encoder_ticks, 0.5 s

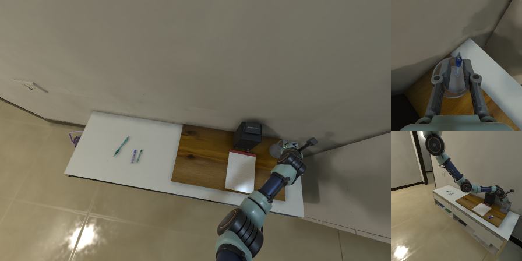R joints 40 30 57 2 -40 1, 525 -428 145, 57 -45 -69, -65 -76 -4, 22. Torso joints 47. Base. Camera 255 9 865, 36 6 -93, 16 -99 0
2498,2387,2691,2065,1594,2059,22,47,0,0,2048

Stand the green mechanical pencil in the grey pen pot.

2498,2371,2731,2064,1571,2061,28,47,0,0,2048
